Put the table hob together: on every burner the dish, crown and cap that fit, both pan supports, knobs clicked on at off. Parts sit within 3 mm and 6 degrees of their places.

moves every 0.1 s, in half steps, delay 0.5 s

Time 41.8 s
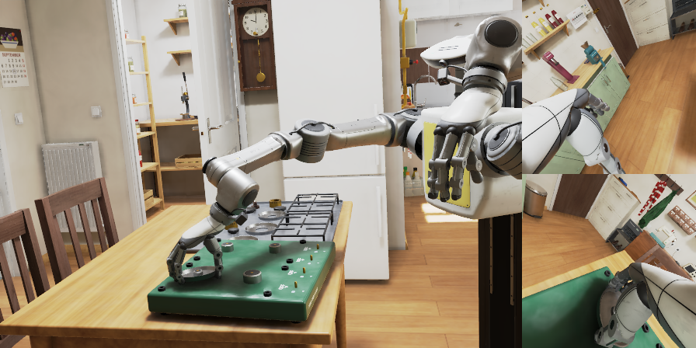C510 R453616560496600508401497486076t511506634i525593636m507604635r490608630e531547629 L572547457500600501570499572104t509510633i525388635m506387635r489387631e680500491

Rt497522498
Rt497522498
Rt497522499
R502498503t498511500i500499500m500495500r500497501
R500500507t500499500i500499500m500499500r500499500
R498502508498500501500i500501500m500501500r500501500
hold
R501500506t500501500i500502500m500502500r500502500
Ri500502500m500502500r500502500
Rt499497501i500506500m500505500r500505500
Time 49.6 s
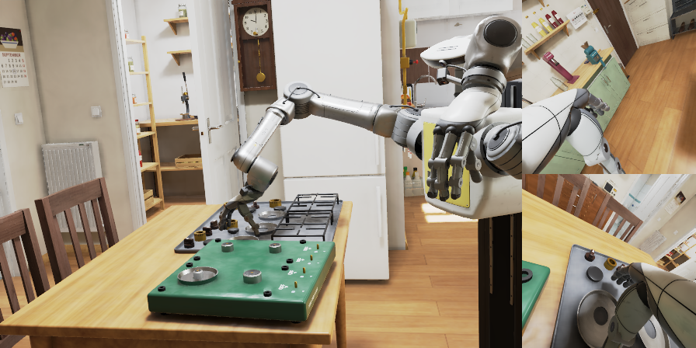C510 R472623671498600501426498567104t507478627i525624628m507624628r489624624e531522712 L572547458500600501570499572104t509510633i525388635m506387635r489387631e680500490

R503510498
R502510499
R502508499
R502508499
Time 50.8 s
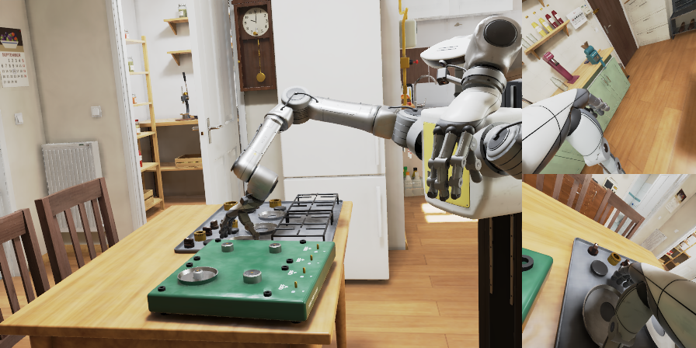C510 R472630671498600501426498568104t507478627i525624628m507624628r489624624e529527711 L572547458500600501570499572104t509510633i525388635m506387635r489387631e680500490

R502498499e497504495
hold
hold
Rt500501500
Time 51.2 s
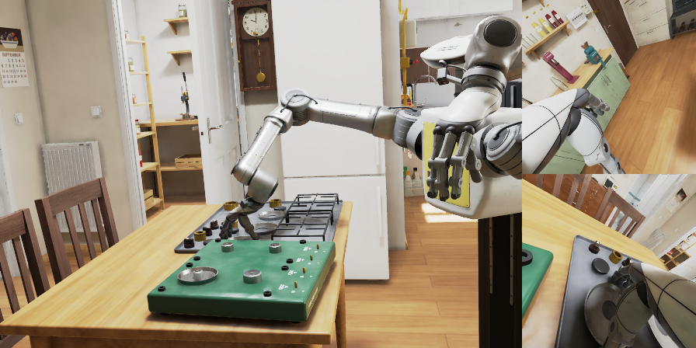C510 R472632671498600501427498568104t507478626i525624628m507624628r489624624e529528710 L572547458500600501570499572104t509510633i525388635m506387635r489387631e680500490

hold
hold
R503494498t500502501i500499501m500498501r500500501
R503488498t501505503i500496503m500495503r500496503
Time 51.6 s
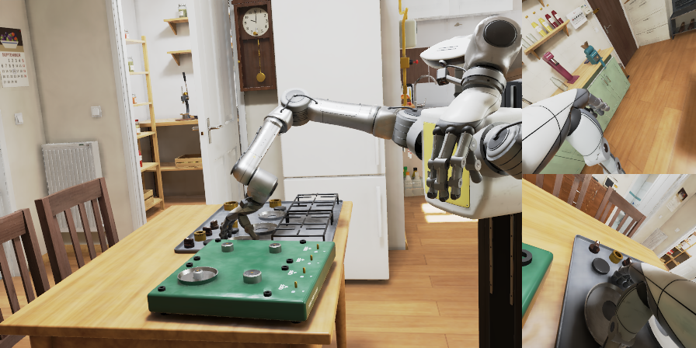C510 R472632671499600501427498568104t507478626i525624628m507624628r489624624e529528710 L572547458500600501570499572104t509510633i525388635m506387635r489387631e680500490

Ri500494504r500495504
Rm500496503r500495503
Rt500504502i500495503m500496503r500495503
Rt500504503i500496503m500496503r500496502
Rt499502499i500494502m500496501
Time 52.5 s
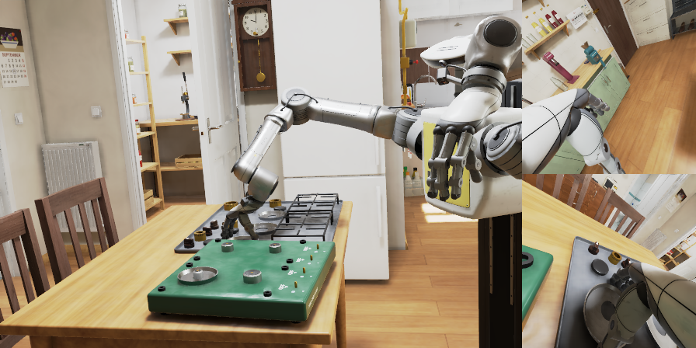C510 R472631671498600501427498568104t508485630i525617633m507617633r489618629e529527711 L572547458500600501570499572104t509510633i525388635m506387635r489387631e680500490

Rt500521504i500490503m500495501
Rt500521503i499490503m500495501r500494501
R500500500t499520503m500494501
Rt500523504i499485503m500490502r500497501
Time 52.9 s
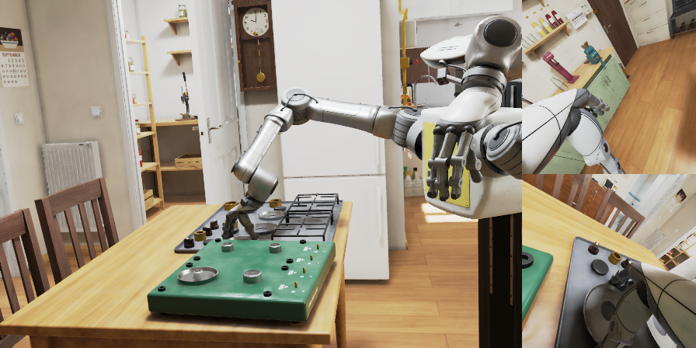C510 R472631671498600501427498568104t509488631i525613634m507615634r489616630e529527711 L572547458500600501570499572104t509510633i525388635m506387635r489387631e680500490

Rt500524503r500496501
Rt500524503i499485502
Rt500525503i499487502r500498500
R503500501t500525503
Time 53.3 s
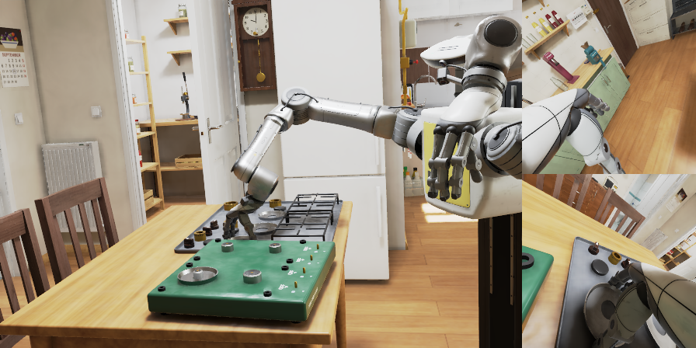C510 R472630671498600501427498568101t509494634i525610636m507612634r489610631e529527711 L572547458500600501570499572104t509510633i525388635m506387635r489387631e680500490

R503496501t500525502r500498500
R503488501t500525502m500492500r500497501
R502480499t500525502
R503474498t500524503
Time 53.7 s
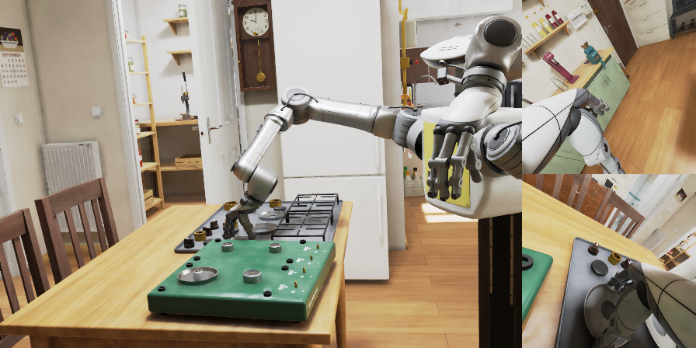C510 R472630671498600501427498568101t509493634i525608636m506611635r488609632e529527711 L572547458500600501570499572104t509510633i525388635m506387635r489387631e680500490

R503478498t500524503
R502484499t500525503r500498500
Rt500525503
Rt500525503
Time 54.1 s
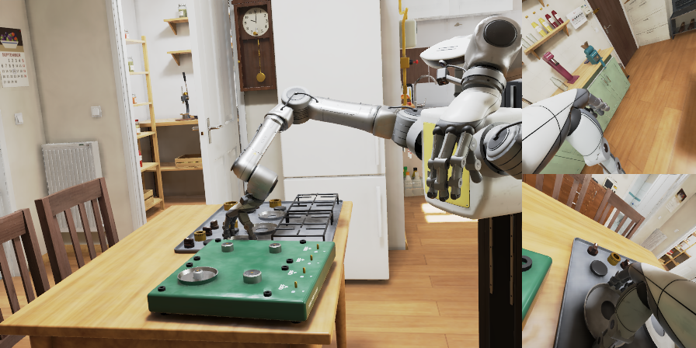C510 R472629671498600501427498568100t509493633i525608636m506611635r488610632e529527711 L572547458500600501570499572104t509510633i525388635m506387635r489387631e680500490

Rt500525503r500497501
Rt500525503
R503496498t500525503
R502484496t500525503i498487502
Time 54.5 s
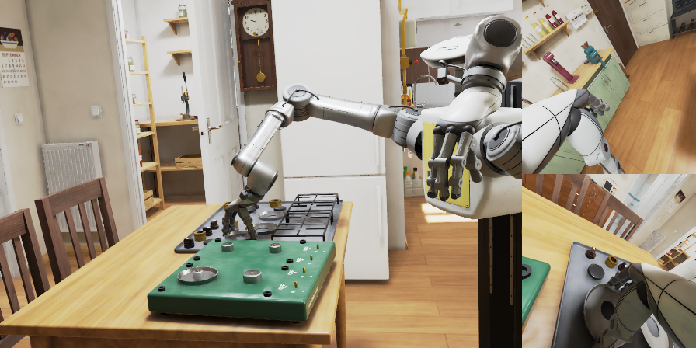C510 R472626671498600501427498568101t509493634i525608636m506611635r488610632e530524712 L572547458500600501570499572104t509510633i525388635m506387635r489387631e680500490

R502472492t500524503r501498500
R500456481t500524503
R498446466t500525503
R495442442t500525503r500497501
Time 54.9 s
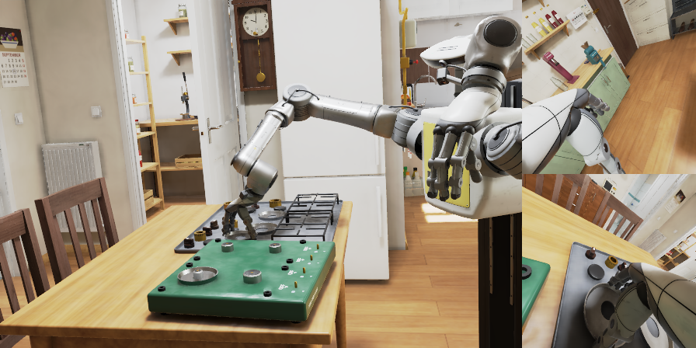C510 R472625671498600501427498568101t509493634i525608636m506611635r488609632e530524712 L572547458500600501570499572104t509510633i525388635m506387635r489387631e680500490

R492448423501500497500t500525503
R489454410t500525503
R490464408t500525502r500498500
R489472403t500525502
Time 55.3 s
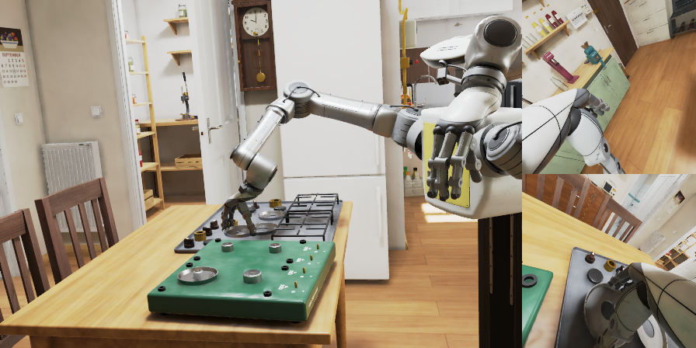C510 R471617667498600501427498568101t509493634i525608636m506611635r489609631e531520711 L572547458500600501570499572104t509510633i525388635m506387635r489387631e680500490

R491478402497498499500t499524502e481502416
R490484400t499524503m501492501r500497501e482510414
R488490401t499524503e483518412
R490498408t499524503
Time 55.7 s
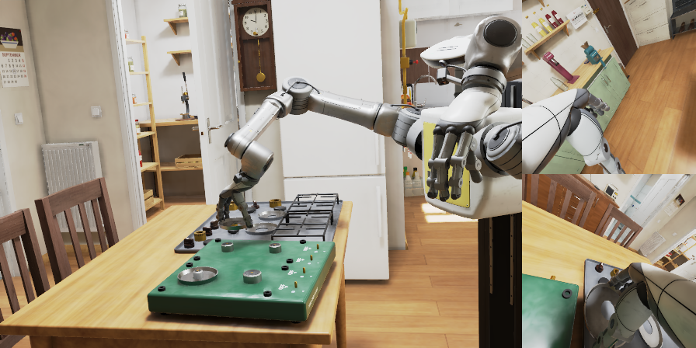C510 R470609652499600502427498568101t509493634i525608636m506611635r489609632e529518702 L572547458500600501570499572104t509510633i525388635m506387635r489387631e680500490

R492506418t499525502
R494514438498500501500t499525502r501498500
R498520459t499524502
R500518481t499524502
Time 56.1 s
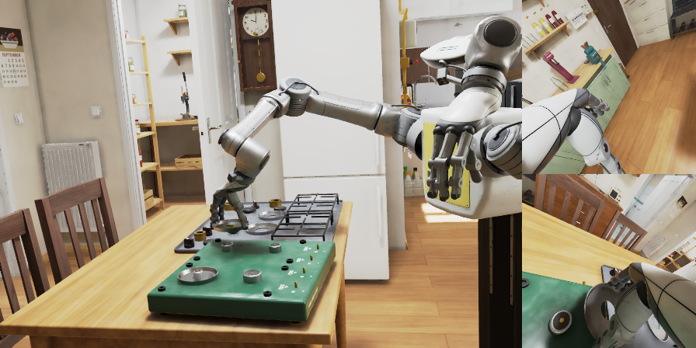C510 R467605631500600501426500567101t509493633i525608636m507611635r488609632e525518685 L572547458500600501570499572104t509510633i525388635m506387635r489387631e680500490

R502512496t499524503r500497501
Rt499524503
Rt499524503
R502498499t499524502r500498500
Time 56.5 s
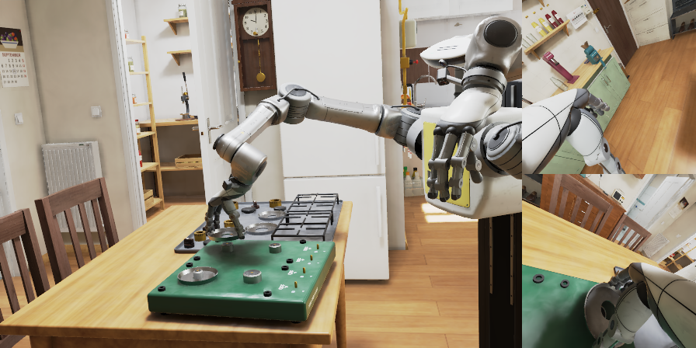C510 R465608614501600500426500568100t509493633i525608636m507611635r489610632e523524668 L572547458500600501570499572104t509510633i525388635m506387635r489387631e680500491

Rt499525502
Rt499524502
R501502502502500499500t499524503r500497501
R502504503504500500500t499524503
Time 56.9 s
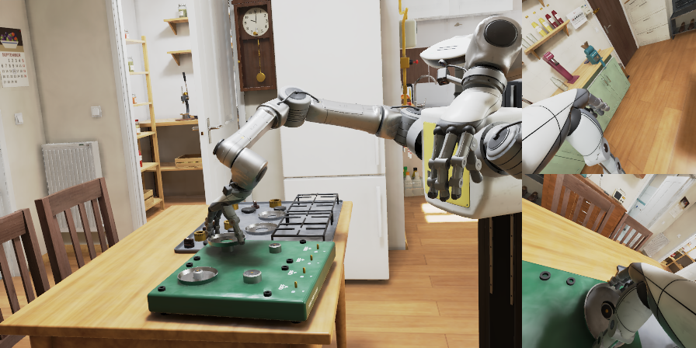C510 R465610614500600500426500567101t509493634i525608636m507611635r489609632e523525667 L572547458500600501570499572104t509510633i525388635m506387635r489387631e680500491

R504508502t499524503
R503508501t499524502r500498500
R502510499t499524502
R502510499t499524502
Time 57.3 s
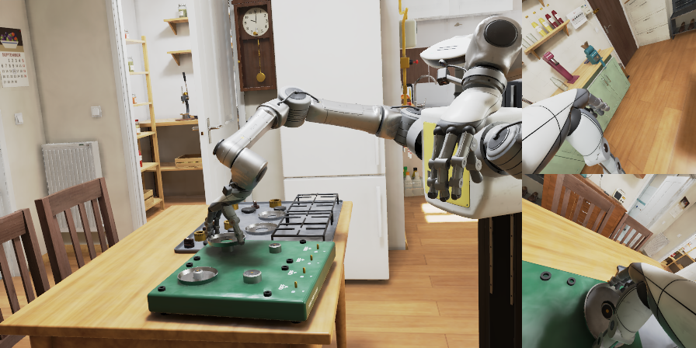C510 R465610613500600500426500567100t509493633i525608636m507611635r489610632e523525667 L572547458500600501570499572104t509510633i525388635m506387635r489387631e680500491

R503510501t499524503r500497501
R503508501t499524503
R503508501t499524503
R503510501t499524503r500498500
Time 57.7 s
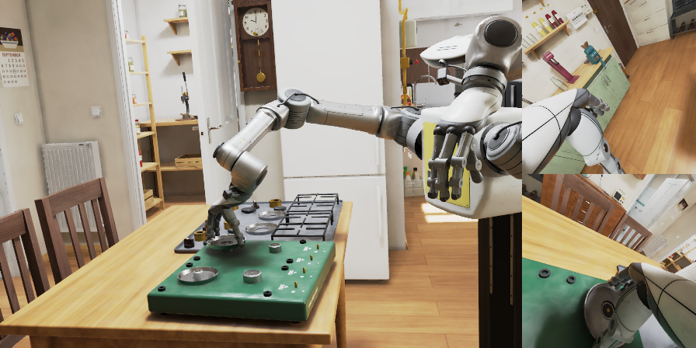C510 R465612614500600502426499567100t509493634i525608636m507611635r489610632e523526666 L572547458500600501570499572104t509510633i525388635m506387635r489387631e680500491

R503510501t499524502
R503510501t499525502
Rt499524502r501497501
Rt499524502
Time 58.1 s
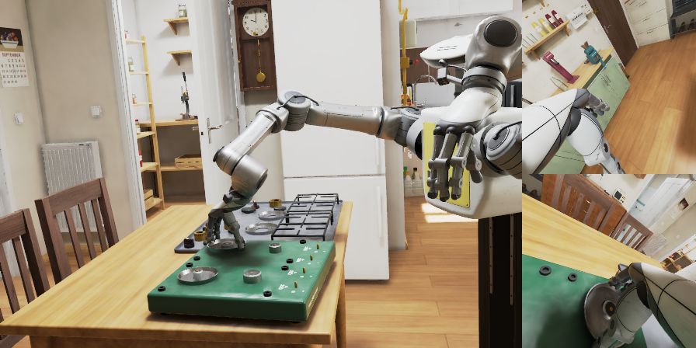C510 R465614614500600502426499567101t509493634i525608636m507611635r488609632e522527666 L572547458500600501570499572104t509510633i525388635m506387635r489387631e680500491

Rt499524503
Rt499524503
Rt499521503i499489502m500494500r500498500
Rt500509501i499495501m500497500r500499500
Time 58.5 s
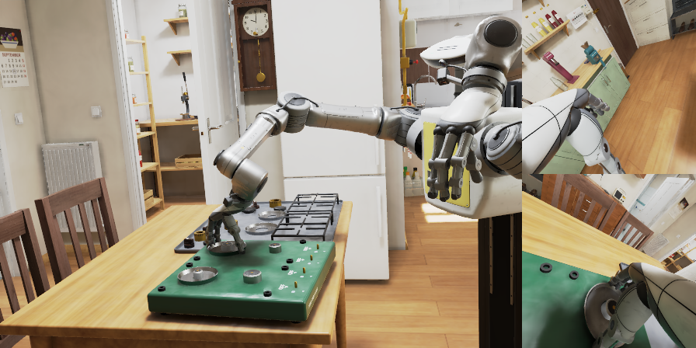C510 R465616614500600502426499567100t509493633i525608636m507611635r488610632e522529665 L572547458500600501570499572104t509510633i525388635m506387635r489387631e680500491

R503500501t500500499i500501500m500501500r500501500
Rt500499500
R502498499i500501500r500501500
Rt500500501m500501500r500501500
R503496501t500499500i500502500m500503500r500503499
R505486504t499495498i500505498m500506497r500506497
R506474510500502500500t499491495i500508496m500509495r500510495
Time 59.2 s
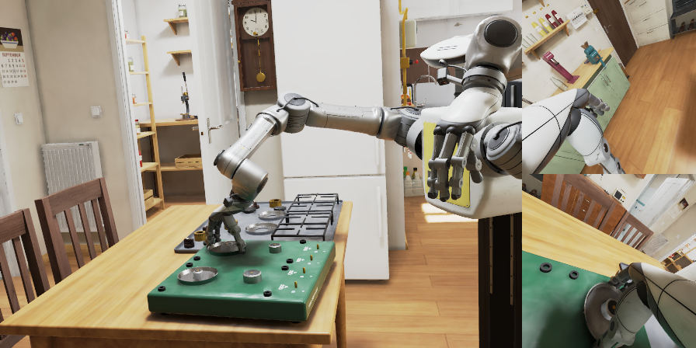C510 R465616614500600502426499567104t509491633i525610635m507612635r489611632e522529665 L572547458500600501570499572104t509510633i525388635m506387635r489387631e680500491

R510466531500504500500t499490494i500510494m500510494r500509495
R515462554500506500500t499492495i500509494r500509494
R522466578500506500500m499503498r500505497
R527472596500508500500r500502499
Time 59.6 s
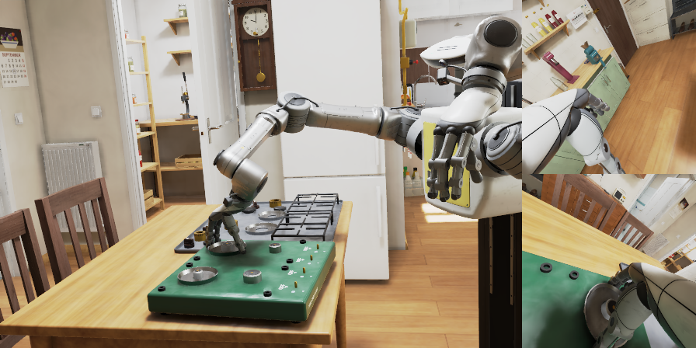C510 R465616614500600502426499567104t509489633i525613635m507615634r489614631e522528666 L572547458500600501570499572104t509510633i525388635m506387635r489387631e680500491

R530478606500510500500
R530484609502512499500
R530488609502512499500
R530490609502510499500
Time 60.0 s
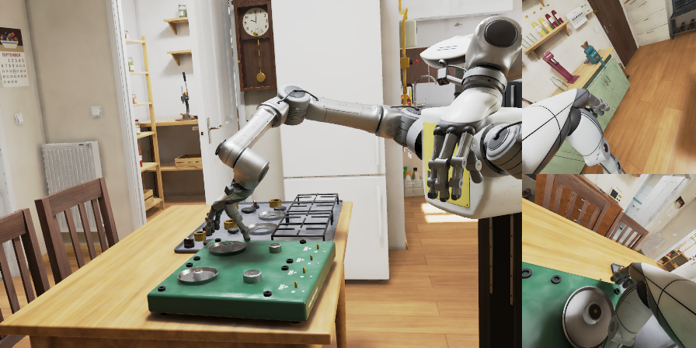C510 R468609625500600502429499570104t507478627i525623628m507625628r489625624e523522676 L572547458500600501570499572104t509510633i525388635m506387635r489387631e680500491

R530494609502510499500e531488580
R530496609502510499500e534490578
R530498606502510499500e536498577
R531500608502512499500e540500576
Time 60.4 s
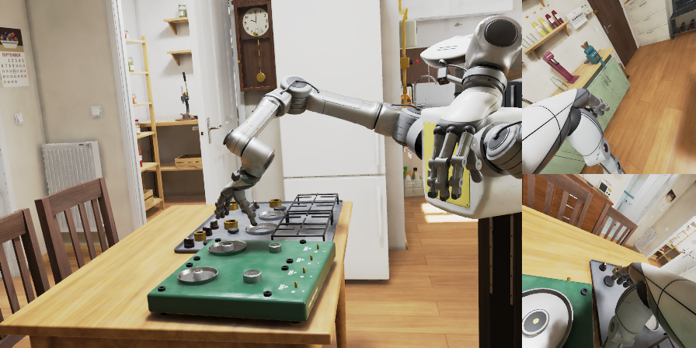C510 R473605647499600502434498575104t507478627i525624627m506625628r489625624e528516696 L572547458500600501570499572104t509510633i525388635m506387635r489387631e680500490

R530504609500512500500e543502572
R529504607500510500500
R530506606502510499500
R530506606502510499500
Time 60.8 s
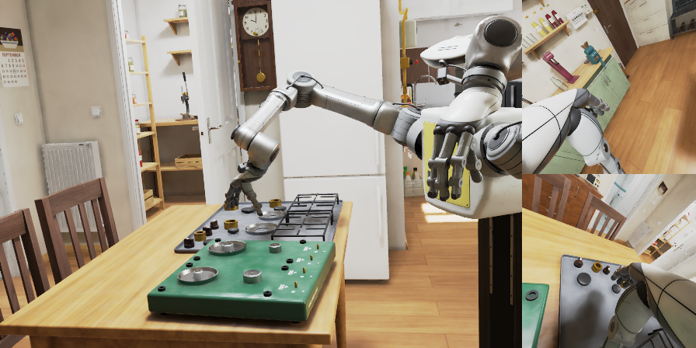C510 R478604668499600502439498579104t507478627i525624627m506625628r489625625e533513710 L572547458500600501570499572104t509510633i525388635m506387635r489387631e680500490

R530510606500510500500
R530512606500510500500
R532514605503512501500
R532516605503512501500e552512546
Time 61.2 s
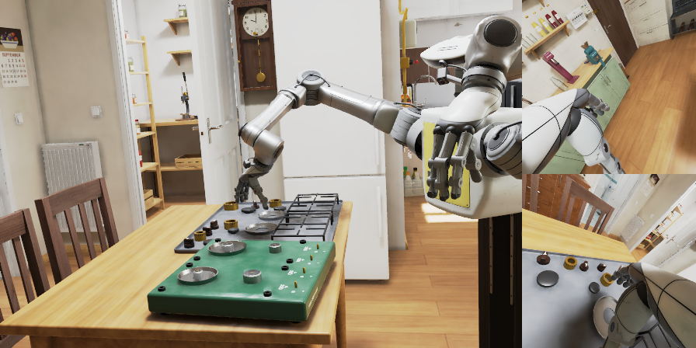C510 R485606694499600502446498584104t507478627i525624627m506625628r489625625e546514732 L572547458500600501570499572104t509510633i525388635m506387635r489387631e680500490

R531520603501510502500e551512541
R528524603500510500500
R527532596500510500500
R524538584501508502500
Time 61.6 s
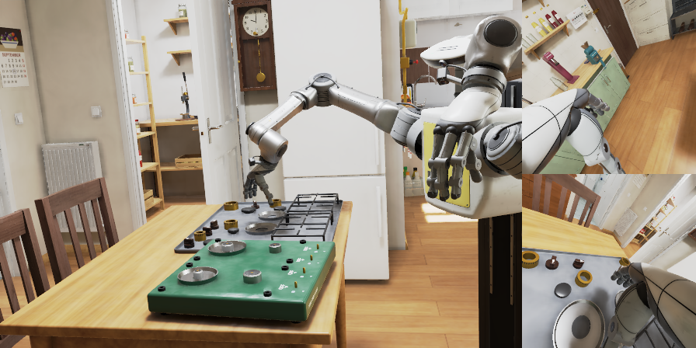C510 R490609717500600502452498588104t507478627i525624627m506625628r489625625e559517746 L572547458500600501570499572104t509510633i525388635m506387635r489387631e680500490

R519538561501506502500e517522516
R514536538
R508530516
R503518505
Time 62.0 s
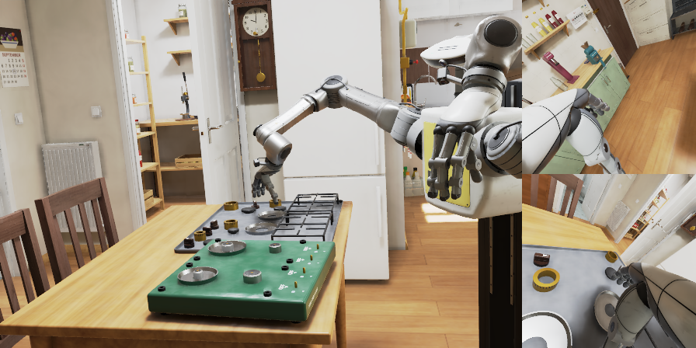C510 R495613737500600501458499591104t507478627i525624627m506625628r489625625e568519753 L572547458500600501570499572104t509510633i525388635m506387635r489387631e680500490

R502506499
hold
hold
R503514498t500501501m500499501r500498501
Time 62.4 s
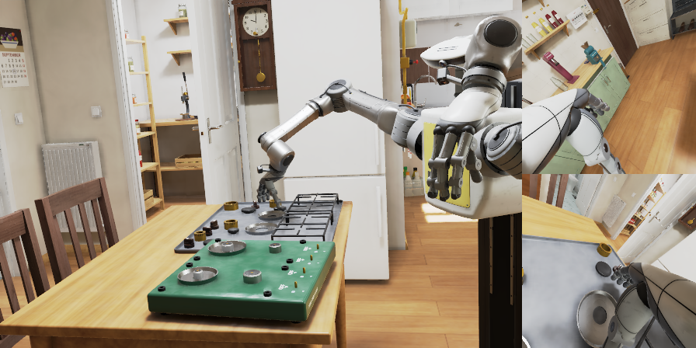C510 R498622749500600501462499592104t507478627i525624627m506625628r489625625e574523758 L572547458500600501570499572104t509510633i525388635m506387635r489387631e680501490

R502528499t501505502i500497502m500495503r500495503
R502532499i500494504m500494503r500494503
R502526499t501506503i500491506m500494503r500495503
R503514498t500503502i500496503m500495503r500495503
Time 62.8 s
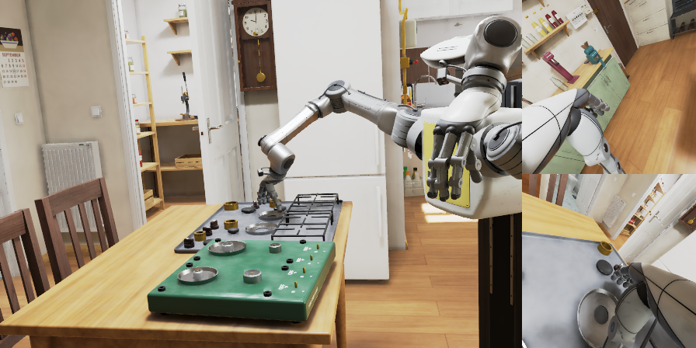C510 R498624749499600502462498592104t507478627i525624627m506625628r489625625e573524757 L572547458500600501570499572104t509510633i525388635m506387635r489387631e680501490

Ri500496503m500496503
Rt500503502
Rt500502500i499496501m500499500
Rt500510502i499493502m500496500
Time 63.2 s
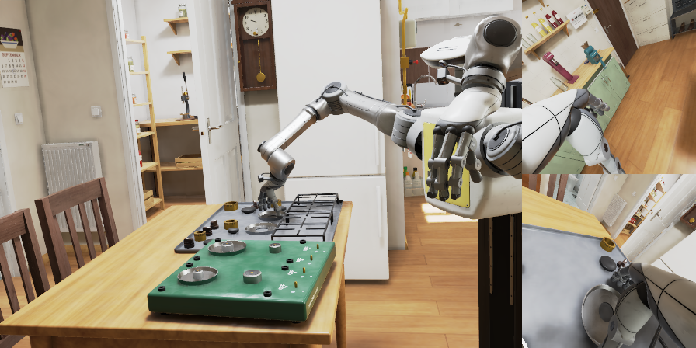C510 R498630749499600502461498592104t508483629i525619631m506619632r489619628e569526756 L572547458500600501570499572104t509510633i525388635m506387635r489387631e680501490

Rt500501501i500501500m500499500
Rt500497500i500501500m500499501r500499501
Rt499495498m500497501r500495501
Ri500499500m500493501r500492501
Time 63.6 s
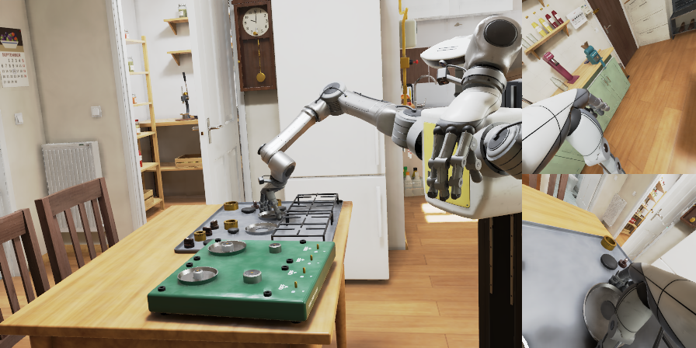C510 R498631749499600502462498592104t508486631i525615634m506616634r489616630e569526756 L572547458500600501570499572104t509510633i525388635m506387635r489387631e680501490

R502498499i500502499m500490501r500490501
Rm500493501r500494500
Rt500499500m500494501r500495500
Rt500504501i500501500m500498500r499500500
Rt500513503i500496501m500496500
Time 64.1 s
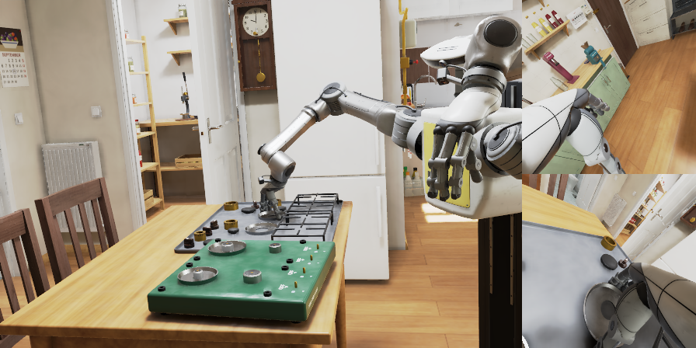C510 R498631749499600502462498592104t508487631i525611635m506614634r489614631e569526756 L572547458500600501570499572104t509510633i525388635m506387635r489387631e680501490

Rt500521504i500492502m500493500r500501500
Rt499519503i500491502m500491501r500499500
Rt499518503i500490502m500488501r501495501
Rt499517502r500494501
Rt498517502
Rt498518502
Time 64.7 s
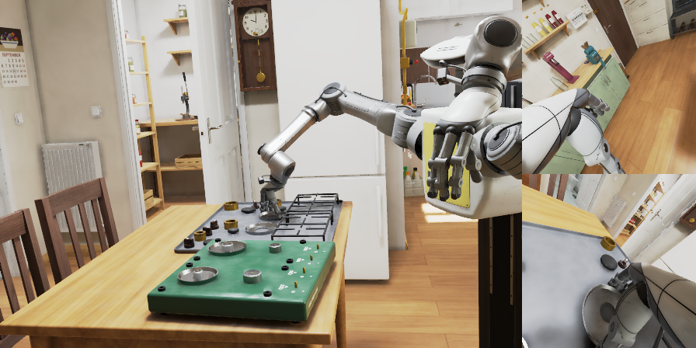C510 R498631749499600502462498592103t509489631i524608636m506608635r488605631e569526756 L572547458500600501570499572104t509510633i525388635m506387635r489387631e680501490

Rt498517502
R503496501t498517502
R503488501t498517502i499490502
R502480499t498517502r501496500
R502474499t498517502
R502478499t498517502
R501484497t497517502r500495501
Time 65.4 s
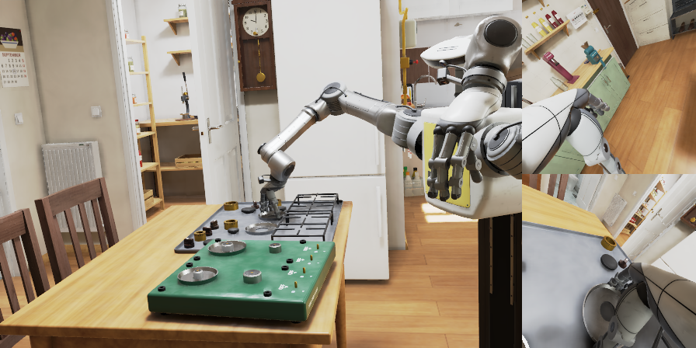C510 R498630749500600501461499592102t509490632i525607636m506608635r488605632e569526756 L572547458500600501570499572104t509510633i525388635m506387635r489387631e680501490

Rt497517502
Rt497517502
Rt497517502
Rt497517502r501496500
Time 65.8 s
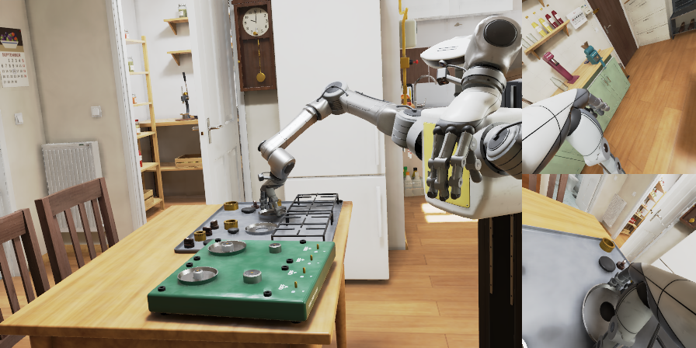C510 R498627749499600502462498592102t509490632i525607636m506608635r489605631e571525757 L572547458500600501570499572104t509510633i525388635m506387635r489387631e680501490

R502494499t497516502
R502484496t497516502
R504470491t496516502r501495501
R502456473t496516502
R501446452t496516502
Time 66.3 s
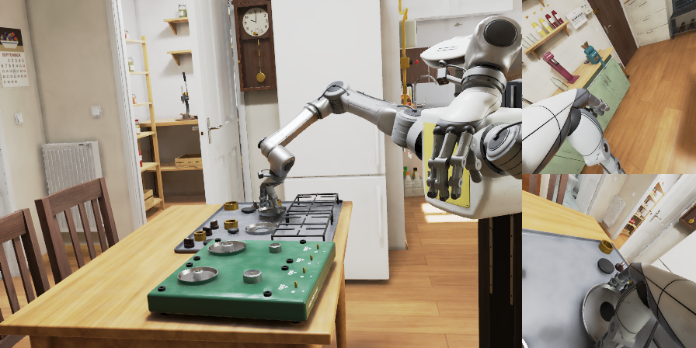C510 R498626749499600502462498592102t509490632i525607636m506608635r488605632e572525757 L572547458500600501570499572104t509510633i525388635m506387635r489387631e680501490

R499444430t496516502m500489500r500496500
R499446411t496516502
R501452398499498498500t496516502e453478466
R501460396t496516502r501495501e447474460
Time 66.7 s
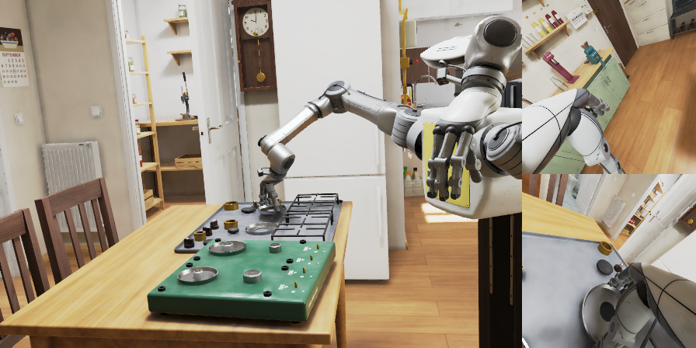C510 R498622748499600502462498592102t509489632i525607637m506608635r489605632e574524758 L572547458500600501570499572104t509510633i525388635m506387635r489387631e680501490

R499466392499498498500t496516502
R501472391499496498500t496516502
R500474390t496516502r500496500
R501478391t496516502
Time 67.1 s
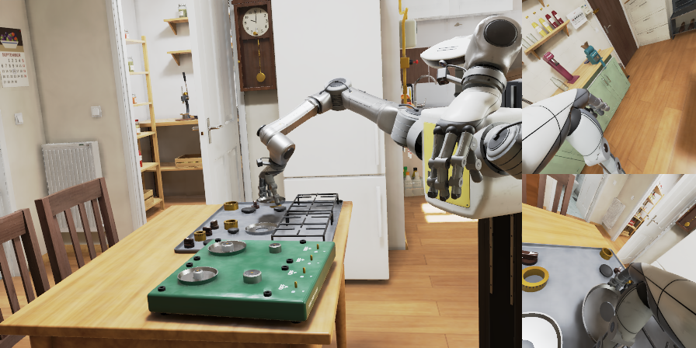C510 R498612735499600502462498592102t509489632i525606637m506608635r489604631e571521756 L572547458500600501570499572104t509510633i525388635m506387635r489387631e680501490

R500480390499498498500t496516502e434482428
R500482390t495516502e435482422
R500484390499498498500t495516502r501495501e438486419
R501486391t495516502
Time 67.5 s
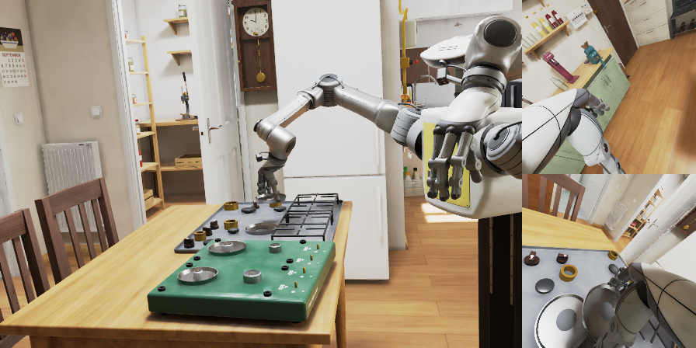C510 R498605712499600501460499592102t509489632i525606637m506608635r489604632e561517747 L572547458500600501570499572104t509510633i525388635m506387635r489387631e680500490

R501488391499498498500t495516502
R500490390497496499500t495516502r500496500
R500492390t495516502
R501494391t495516502
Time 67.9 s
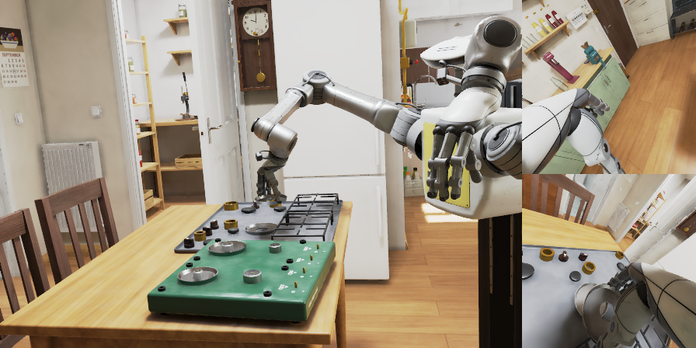C510 R498601689500600501459499591102t509489632i525606637m506608635r489604631e548513732 L572547458500600501570499572104t509510633i525388635m506387635r489387631e680500490

R500496390500498500500t495516502e462504401
R500500390t495515502r501495501e467506398
R501502391497498499500t495515502e472512402
R503506390497496499500t495515502m500489501
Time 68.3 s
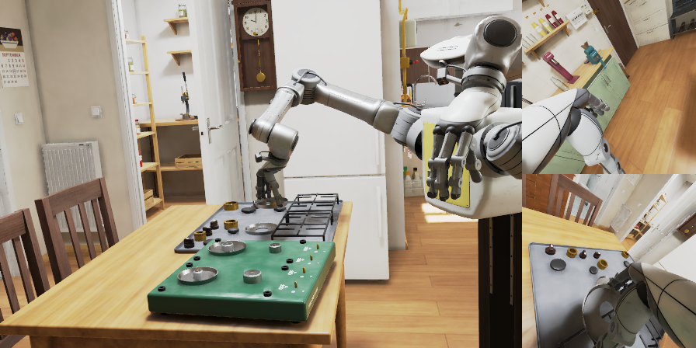C510 R498598663501600500457500590102t509489632i525606637m506608635r489604632e534512710 L572547458500600501570499572104t509510633i525388635m506387635r489387631e680500490

R501510391t495516502r500497500
R500514394t495516502
R500522401498498501500t495516502
R501528415t495516502r501496500
